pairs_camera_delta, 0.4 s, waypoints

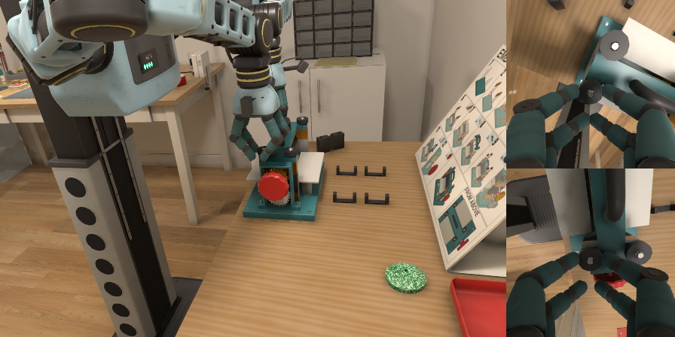R 15 -34 744, 10 88 46, 93 9 -37, 22, tips 19 -19 131, 19 19 130, -19 12 128, -19 -12 128. L 47 -119 901, 11 88 46, 17 44 -88, 22, tips 18 19 130, 19 -19 130, -19 -7 126, -19 6 126. Base. Camera 1257, -10 -88 -46

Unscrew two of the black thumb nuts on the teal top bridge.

R: position x=+9 y=+0 z=-2 rotation rx=-2.9 ry=-26.2 rz=-14.2 grip=+3 thumb thumb_x=+0 thumb_y=-3 thumb_z=+0 index index_x=+0 index_y=+2 index_z=+0 middle middle_x=+0 middle_y=+2 middle_z=+0 ring ring_x=+0 ring_y=-2 ring_z=+0 | L: position x=+2 y=+4 z=-9 rotation rx=-3.1 ry=-26.5 rz=-13.7 grip=+2 thumb thumb_x=+0 thumb_y=+3 thumb_z=+0 index index_x=+0 index_y=-2 index_z=+0 middle middle_x=+0 middle_y=-2 middle_z=+0 ring ring_x=+0 ring_y=+2 ring_z=+0 | base forward=+0 left=+0 turn_left=+0.0
